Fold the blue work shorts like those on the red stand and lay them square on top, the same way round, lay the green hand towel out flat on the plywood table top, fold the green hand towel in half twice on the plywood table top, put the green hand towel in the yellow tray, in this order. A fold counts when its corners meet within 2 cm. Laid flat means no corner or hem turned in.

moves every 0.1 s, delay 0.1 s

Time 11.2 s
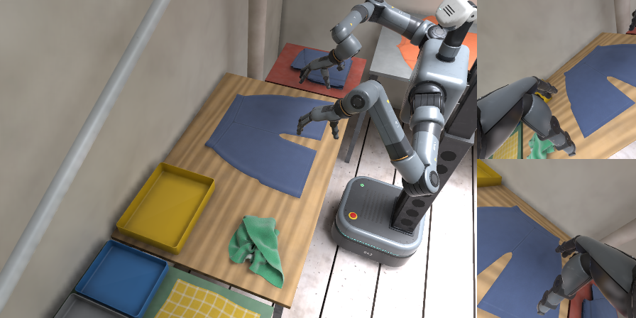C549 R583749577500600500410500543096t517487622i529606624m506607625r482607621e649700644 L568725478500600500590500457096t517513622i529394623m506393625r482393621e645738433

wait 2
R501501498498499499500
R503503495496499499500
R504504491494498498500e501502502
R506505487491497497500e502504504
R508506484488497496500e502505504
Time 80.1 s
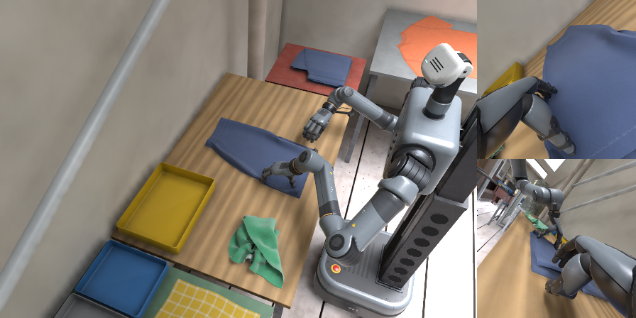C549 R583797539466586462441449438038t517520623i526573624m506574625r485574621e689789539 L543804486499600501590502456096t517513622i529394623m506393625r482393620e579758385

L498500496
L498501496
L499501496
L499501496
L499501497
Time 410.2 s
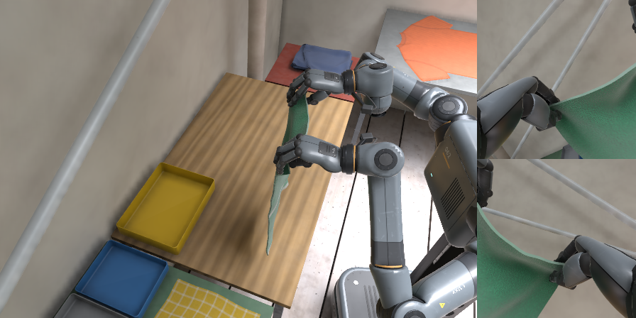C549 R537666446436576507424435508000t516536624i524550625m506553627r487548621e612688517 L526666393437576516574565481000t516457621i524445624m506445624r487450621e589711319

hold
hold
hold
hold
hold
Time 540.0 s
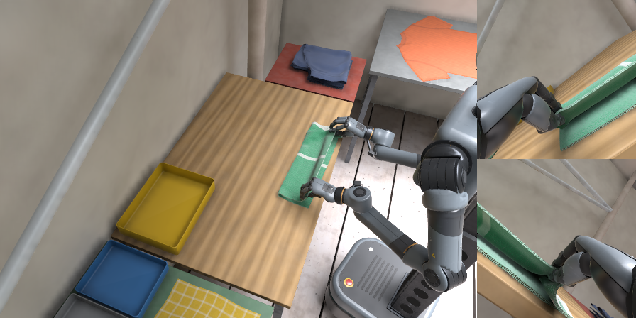C549 R606796550423553535448416514002t517537625i524554626m506558626r487555621e712765471 L566794464451583527574556462001t517468624i524451624m506450626r487452621e645754363

hold
hold
R500499500t500501498i500502498m500497498
R499499500t500495498i501509498m500502499r499506500e504500503
R499499500t500492498i501515497m500504499r499507500e505500504
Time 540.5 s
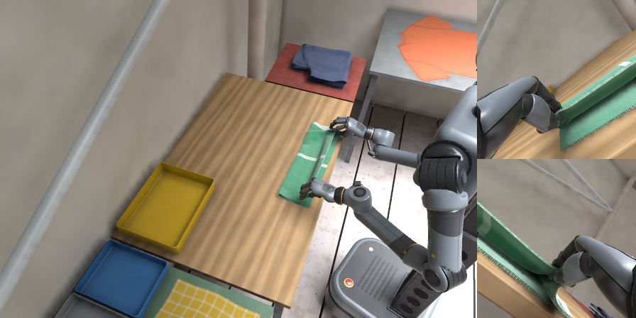C549 R606796550423553535448416514003t517538625i524555626m506558625r487556621e712765471 L565794464451583527574556462001t517468624i524451624m506450626r487452621e645754363

R499499500t500492499i501513497m500505500e504500504
R498498499t500496500i500503500e503500503
R498498499t500499501i500496502e503500503
R498499499t500501501e503500503
R498499499e503500503
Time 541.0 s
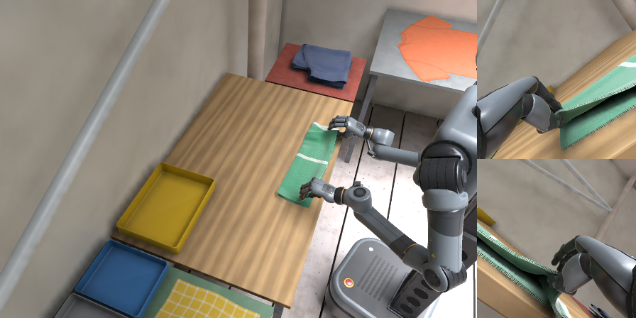C549 R606795550423554535448416515018t517530623i525566624m506563625r486563621e714765473 L565794464451583526574556462001t517468624i524451624m506450626r487452621e645754363

R499499500
hold
hold
hold
R500500501
R501500503
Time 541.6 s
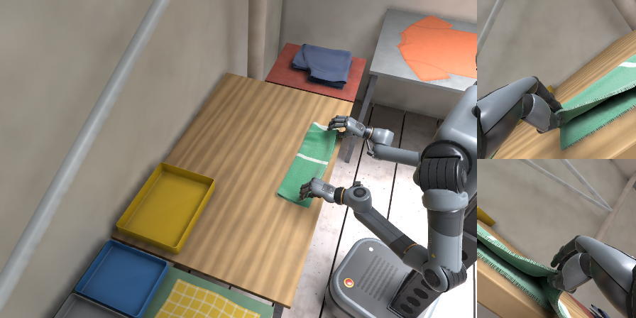C549 R605795550423554535448416514016t517531624i525563625m506563625r486563621e715765474 L565794464451583526574556462001t517468624i524451624m506450626r487452621e645754363

R502499505
R502499506
R502499507
R502500507
R502500507
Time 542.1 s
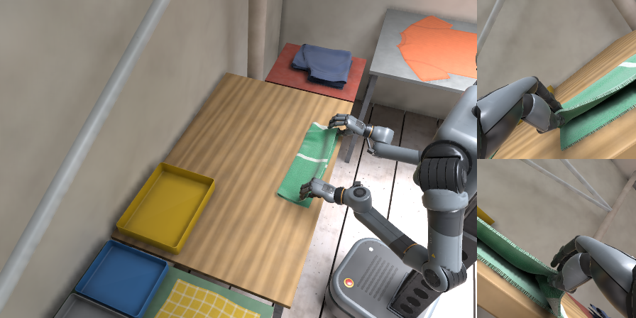C549 R606794553423554535448416514016t517531624i525563625m506563625r486563621e715765476 L565794464451583526574556462001t517468624i524451624m506450626r487452621e645754363

R502499507
R502499507
R502500507
R501500505
R501500503
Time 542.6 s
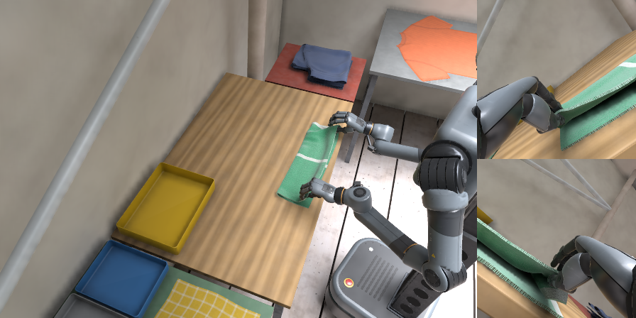C549 R607794556423554535448416514016t517531624i525563625m506563625r486563621e716765479 L565794464451583526574556462001t517468624i524451624m506450626r487452621e645754363

hold
hold
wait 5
R500500502
R501500503
R501499504
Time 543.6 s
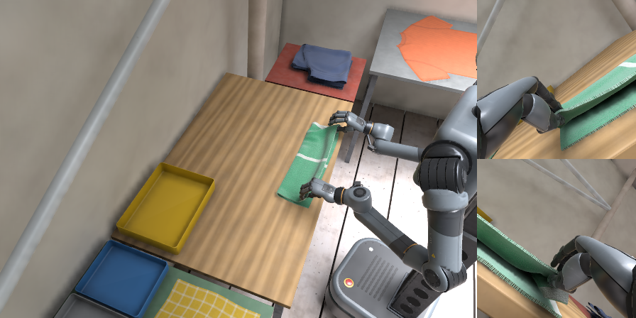C549 R607794557423554535448416514016t517531624i525563625m506563625r486563621e716766480 L565794464451583526574556462001t517468624i524451624m506450626r487452621e645754363

R501499505
R502500507
R502500508
R502500507
R502500505
